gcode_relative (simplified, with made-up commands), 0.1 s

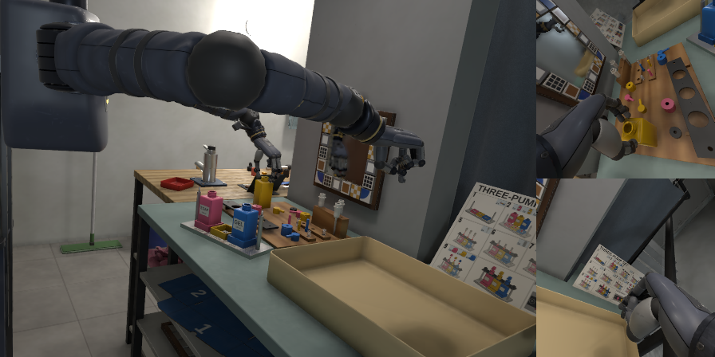R 688 -331 295, 43 1 -90, 90 -1 43, 0, tips 21 44 80, 18 47 124, 6 44 75, -10 40 66, -22 39 60. L 679 358 121, 0 0 -100, -61 79 0, 40, tips 14 -19 124, 24 -74 125, 6 -74 125, -10 -40 66, -22 -39 59. Base. Camera 91 -1023 456, 39 89 -22, 92 -37 12

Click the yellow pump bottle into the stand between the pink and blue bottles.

T2 G91 G1 X0.0 Y0.0 Z0.0 A0.0 B0.0 C0.0 S29.0
T2 M100 (thumb) 0.9 -8.0 0.0
T2 M100 (index) 0.2 8.6 -0.1
T2 M100 (middle) 0.0 8.1 0.0
